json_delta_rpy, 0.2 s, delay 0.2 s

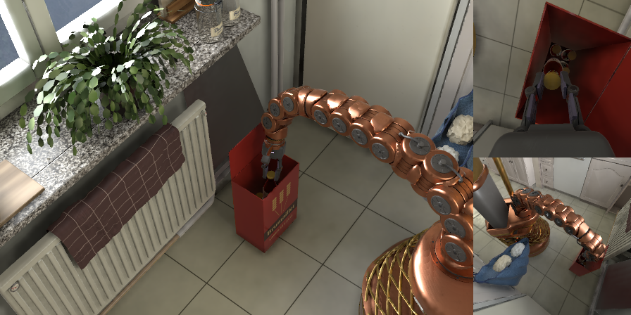R 544 -442 352, 11 27 -96, 93 -36 0, 29. Camera 643 771 1930, 1 -64 -77, -100 5 -5

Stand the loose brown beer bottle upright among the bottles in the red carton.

{"arm": {"position": {"x": -0.1, "y": -0.3, "z": -31.0}, "grip": 0.00}}
